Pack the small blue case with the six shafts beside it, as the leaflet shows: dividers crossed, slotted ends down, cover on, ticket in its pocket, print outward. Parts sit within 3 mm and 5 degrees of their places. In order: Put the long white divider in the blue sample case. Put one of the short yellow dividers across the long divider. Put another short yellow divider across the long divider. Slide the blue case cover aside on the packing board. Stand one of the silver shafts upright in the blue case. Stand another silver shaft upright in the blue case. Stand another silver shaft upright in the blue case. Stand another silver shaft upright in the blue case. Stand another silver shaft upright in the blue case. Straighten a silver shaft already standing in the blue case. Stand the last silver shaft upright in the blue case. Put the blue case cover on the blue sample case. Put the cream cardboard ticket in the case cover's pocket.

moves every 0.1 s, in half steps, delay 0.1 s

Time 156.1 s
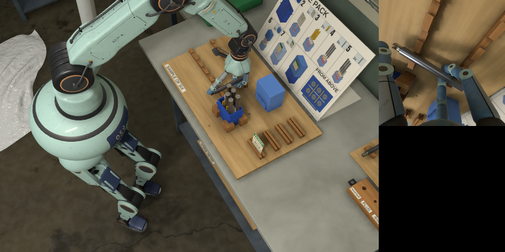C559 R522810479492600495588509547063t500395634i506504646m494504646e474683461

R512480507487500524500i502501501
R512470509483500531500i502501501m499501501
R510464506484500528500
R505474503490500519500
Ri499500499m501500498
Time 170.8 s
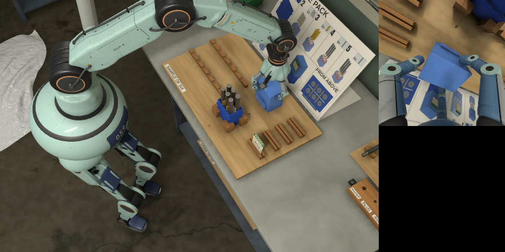C559 R552794461499600499452500588079t500453647i541523646m459524647e479688449

Rt500505500i496497500m504497500
Rt500505500i496497500m505497500
Rt500505500i496497500m505497500
Rt500500499i499500500m501500500
Rt500505499i493496499m507496498
Rt500510498i487493497m513493496
Rt500515497i482490495m518490495
Ri482490495
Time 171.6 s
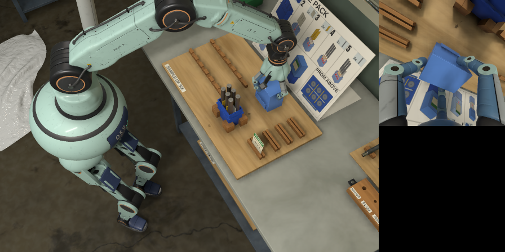C559 R552794461499600499452500588066t500459646i536520647m465520646e479688449

hold
hold
R500476500
R498450499
R493420496
R488398493
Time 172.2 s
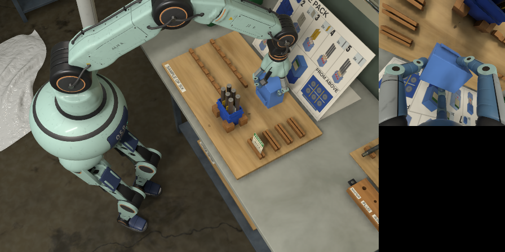C559 R552787460500600499452500588064t500460646i535520646m465520646e478685449

R486386491
R481386490
R467396483
R450406473
R425440462
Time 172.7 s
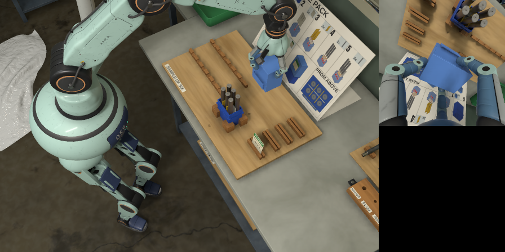C559 R545757457500600499452501588064t500460646i535520646m465520646e466670446

R407470452
R400492450
R409502456500498502500
R433504467
R456502478
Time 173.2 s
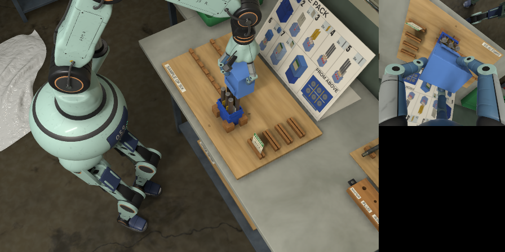C559 R521752445500600500452500588064t500460646i535520646m465520646e445654440

R479502489
hold
hold
hold
hold
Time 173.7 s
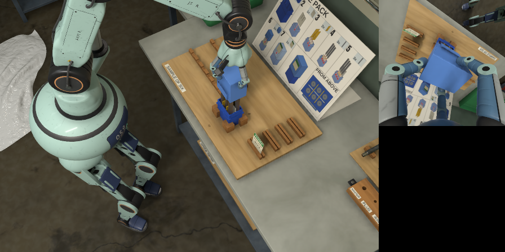C559 R517752443499600500452500588064t500460646i535520646m465520646e440652439

R499510502498500500500
R497524505498498500500
R499536504
R500542500
R500554500
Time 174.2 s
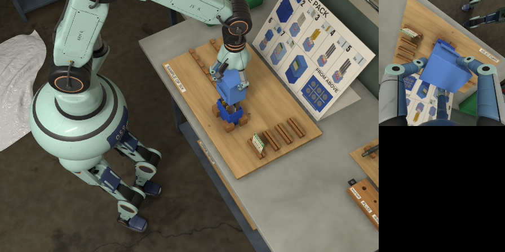C559 R517758444499600499451501587064t500460646i535520646m465520646e442653439

R498560500
R500550500
R500534500
R500516500
hold
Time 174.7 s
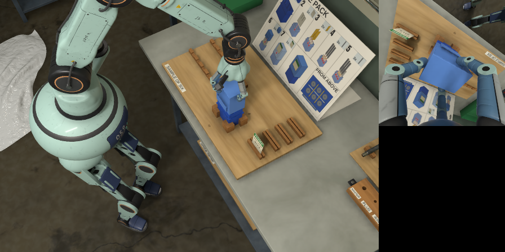C559 R517771444499600499451500587064t500460646i535520646m465520646e449656440

R500500500
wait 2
R496502491507500496500
R492506481515500492500
R492510483511500493500
R497510495
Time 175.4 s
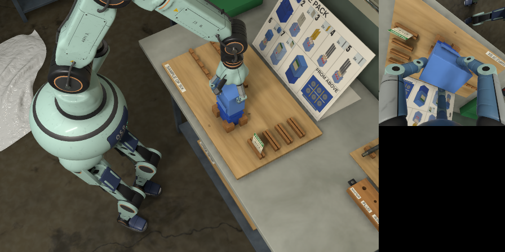C559 R516772442502600504451497587064t500460646i535520646m465520646e448656438

R501508506
R503504512
R505502513493500504500i482491495m517492496
R505504513487500507500
R504510507489500507500
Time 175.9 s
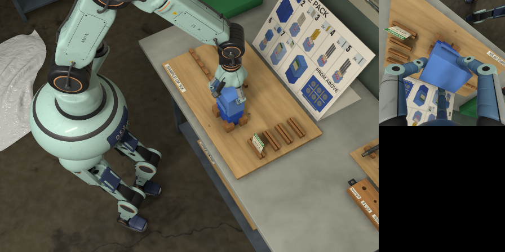C559 R516774443502600504451498587064t500460646i535520646m466520646e449656438

R502514501
R500516498500500500500
R498518499
R498514500
R500508500
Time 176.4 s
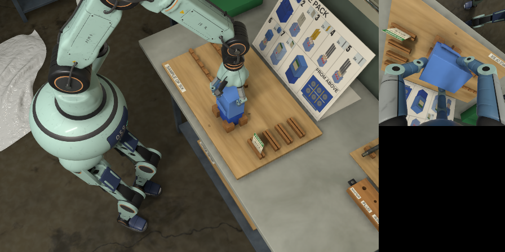C559 R517777444499600499451500587064t500461646i535520646m465520647e452659440

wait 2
R500502500t500509498i486493496m513494497
Rt500503499i495498499m505498499
Rt500499500i501500500m499501500
Rt500497500i503501500m497502500
Rt500495500i504502500m496502500
R500502500t500492500i506504500m494504500
Rt500494500i504503500m495503500
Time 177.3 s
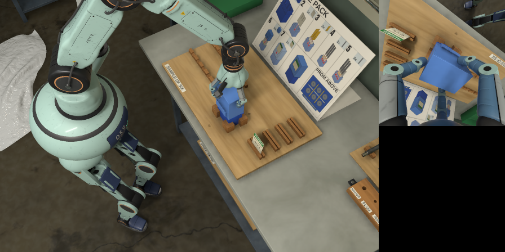C559 R517778444499600499451500587070t500458646i538521646m463522647e453659440

Rm497502500
R500496500m499500500
R500482500
R500468500
R500464500
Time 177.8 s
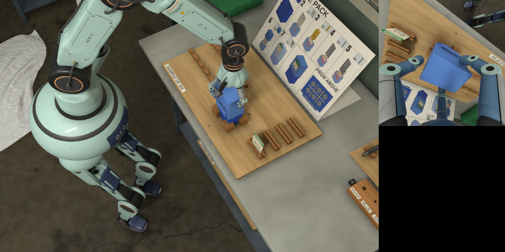C559 R517777444499600499451501587080t500452646i542524646m458524647e452658440

R500470500
R500482500
hold
hold
hold
